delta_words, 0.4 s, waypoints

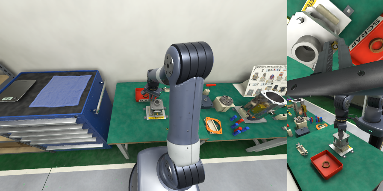R 60 610 477, 0 100 1, -85 0 52, 13. Base. Head -3 50. Camera 753, 0 77 64, 100 0 0

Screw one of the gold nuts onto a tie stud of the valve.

R left 1 away 1 cw 41 close 3 B500500500 E500500
